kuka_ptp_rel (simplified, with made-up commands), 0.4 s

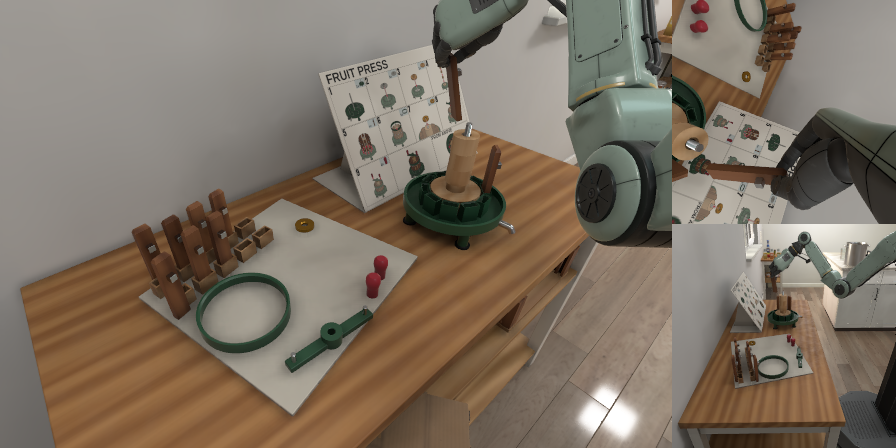R joints 44 34 101 35 -95 -106, 638 -384 335, 54 -53 -65, 54 81 -21, 0, tips 19 44 148, 22 68 150, 8 54 75, -13 51 68. Torso joints 696. Base. Camera 231 245 518, 60 -51 -61, -66 -75 -1

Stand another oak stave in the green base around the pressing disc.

PTP_REL {A1 11.81, A2 3.76, A3 -14.15, A4 14.65, A5 -5.52, A6 -15.61}
